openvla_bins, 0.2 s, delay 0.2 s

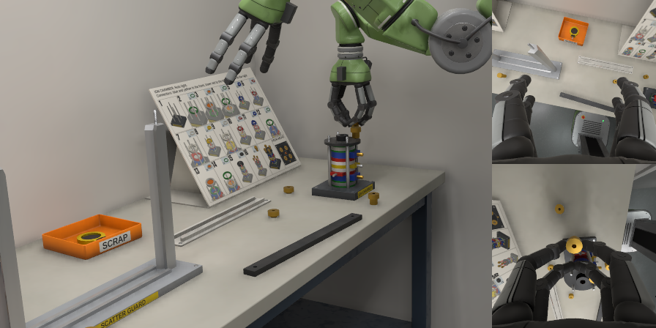R 251 -103 1744, 4 97 24, 80 11 -59, 19, tips 19 -17 147, 18 18 146, -18 7 143, -18 -6 143. L -10 -166 1243, -39 83 40, 40 -24 89, 126, tips 18 74 147, 18 -74 147, -18 -74 147, -18 74 147. Base. Camera 478, -5 -97 -23

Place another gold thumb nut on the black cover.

115 137 115 130 131 129 8 128 128 128 128 128 128 128 128 128 128 128 128 128 128 128 128 128 128 255 128 128 128 128 128 128 128 128 128 128 128 128 128 128 128
